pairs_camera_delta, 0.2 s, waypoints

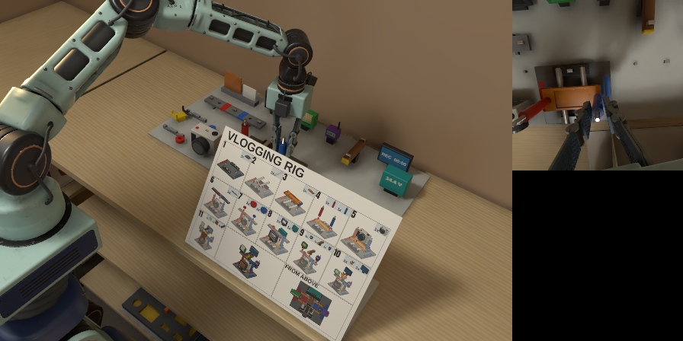R 70 -62 1228, -6 73 68, 90 34 -28, 25. Base. Camera 912, 5 -73 -69

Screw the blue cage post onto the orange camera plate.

position x=+0 y=+1 z=-1 rotation rx=-0.2 ry=-0.2 rz=-0.7 grip=+8 | base forward=+0 left=+0 turn_left=+0.0
